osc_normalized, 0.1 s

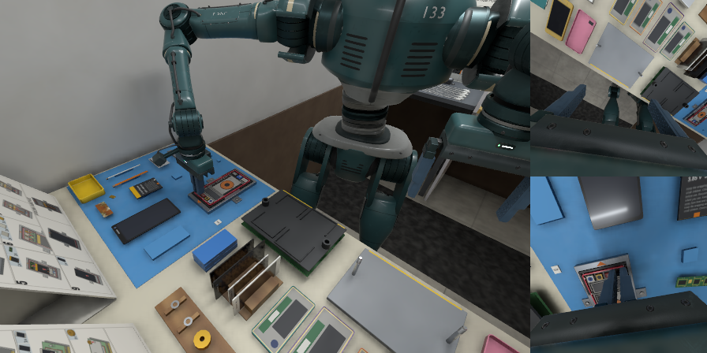R 314 -388 31, 0 0 -100, -35 -94 0, 7. L 386 158 272, 0 0 -100, 0 -100 0, 110. Base. Camera 763 -2 532, -73 -29 -62, -40 92 3

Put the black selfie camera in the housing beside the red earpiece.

[0.000, 0.000, 0.002, 0.000, 0.000, 0.000, 0.76, 0.000, 0.000, 0.000, 0.000, 0.000, 0.000, -1.00, 0.000, 0.000, 0.000]
